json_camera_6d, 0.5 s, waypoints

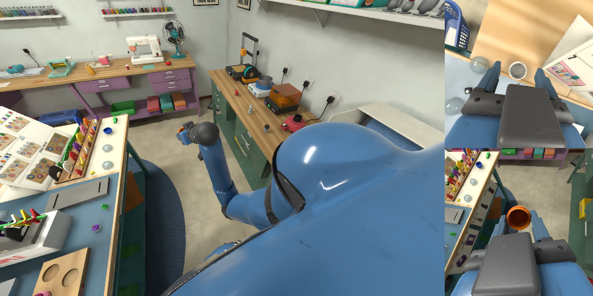R -163 -62 642, -52 -9 85, 77 -48 42, 49. L -909 689 217, -41 77 49, -54 -63 56, 74. Base. Head -40 49. Camera 1521, 0 -66 -75
{"right": {"position": [-0.163, -0.062, 0.642], "rotation": [-0.374, -0.871, -0.318, 0.767, -0.483, 0.423], "gripper": 0.049}, "left": {"position": [-0.909, 0.689, 0.217], "rotation": [-0.741, 0.037, -0.671, -0.536, -0.635, 0.557], "gripper": 0.074}, "base": [0.000, 0.000, 0.000], "head": [-0.699, 0.849]}

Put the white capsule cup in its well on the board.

{"right": {"position": [-0.163, -0.062, 0.643], "rotation": [-0.374, -0.871, -0.317, 0.767, -0.483, 0.423], "gripper": 0.047}, "left": {"position": [-0.905, 0.709, 0.249], "rotation": [-0.741, 0.037, -0.671, -0.536, -0.634, 0.557], "gripper": 0.066}, "base": [0.000, 0.000, 0.000], "head": [-0.699, 0.849]}
